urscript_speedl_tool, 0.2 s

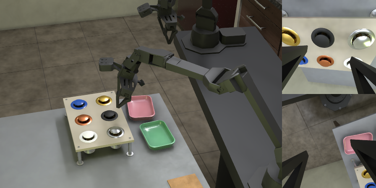R 109 875 1600, -1 100 1, 18 1 -98, 66. L -67 967 1318, -37 93 2, 0 3 -100, 66. Camera 1131, 1 58 81, 100 -1 0

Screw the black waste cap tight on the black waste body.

speedl(in_tool([0.000, 0.000, 0.000, 0.00, 0.00, 0.00]), a=5) # right
rq_move(0) # right
speedl(in_tool([0.032, 0.038, -0.067, 0.00, -0.01, 0.00]), a=5) # left
rq_move(2) # left
